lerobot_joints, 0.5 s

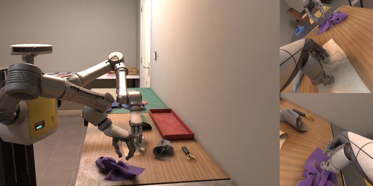R joints 111 57 -106 112 -116 51 -91, 612 -99 74, 8 8 -99, 99 8 8, 22, tips 15 31 135, 25 70 135, 7 70 135, -11 70 131. L joints 109 72 -121 127 95 -18 2, 562 175 33, 1 -1 -100, -42 91 -2, 62, tips 12 -12 134, 25 -90 136, 7 -90 135, -12 -91 132. Torso joints 553. Base. Camera 990 -1066 571, -30 93 -21, 95 31 1
{"right_j1.pos": 110.8, "right_j2.pos": 56.8, "right_j3.pos": -105.7, "right_j4.pos": 111.5, "right_j5.pos": -115.8, "right_j6.pos": 51.1, "right_j7.pos": -90.9, "right_grip.pos": 21, "right_thumb_x.pos": 15.4, "right_thumb_y.pos": 31.5, "right_thumb_z.pos": 134.6, "right_index_x.pos": 25.2, "right_index_y.pos": 69.7, "right_index_z.pos": 135.2, "right_middle_x.pos": 6.6, "right_middle_y.pos": 69.5, "right_middle_z.pos": 135.2, "right_ring_x.pos": -11.5, "right_ring_y.pos": 70.1, "right_ring_z.pos": 131.4, "left_j1.pos": 109.4, "left_j2.pos": 72.0, "left_j3.pos": -121.0, "left_j4.pos": 127.1, "left_j5.pos": 94.9, "left_j6.pos": -17.6, "left_j7.pos": 2.5, "left_grip.pos": 59, "left_thumb_x.pos": 12.3, "left_thumb_y.pos": -12.3, "left_thumb_z.pos": 133.9, "left_index_x.pos": 25.2, "left_index_y.pos": -90.2, "left_index_z.pos": 135.7, "left_middle_x.pos": 6.6, "left_middle_y.pos": -90.0, "left_middle_z.pos": 135.2, "left_ring_x.pos": -11.5, "left_ring_y.pos": -90.6, "left_ring_z.pos": 131.7, "t1.pos": 553.1, "forward.pos": 0.0, "left.pos": 0.0, "turn_left.pos": 0.0}

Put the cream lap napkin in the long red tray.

{"right_j1.pos": 110.8, "right_j2.pos": 56.8, "right_j3.pos": -105.7, "right_j4.pos": 111.5, "right_j5.pos": -115.8, "right_j6.pos": 51.2, "right_j7.pos": -90.9, "right_grip.pos": 22, "right_thumb_x.pos": 14.9, "right_thumb_y.pos": 31.2, "right_thumb_z.pos": 134.7, "right_index_x.pos": 25.2, "right_index_y.pos": 69.7, "right_index_z.pos": 135.2, "right_middle_x.pos": 6.6, "right_middle_y.pos": 69.5, "right_middle_z.pos": 135.3, "right_ring_x.pos": -11.5, "right_ring_y.pos": 70.2, "right_ring_z.pos": 131.3, "left_j1.pos": 107.7, "left_j2.pos": 71.2, "left_j3.pos": -122.2, "left_j4.pos": 127.0, "left_j5.pos": 89.5, "left_j6.pos": -15.8, "left_j7.pos": 6.1, "left_grip.pos": 59, "left_thumb_x.pos": 12.1, "left_thumb_y.pos": -12.0, "left_thumb_z.pos": 133.9, "left_index_x.pos": 25.3, "left_index_y.pos": -90.5, "left_index_z.pos": 135.6, "left_middle_x.pos": 6.6, "left_middle_y.pos": -89.6, "left_middle_z.pos": 135.1, "left_ring_x.pos": -11.6, "left_ring_y.pos": -91.1, "left_ring_z.pos": 131.7, "t1.pos": 553.1, "forward.pos": 0.0, "left.pos": -0.1, "turn_left.pos": 0.0}
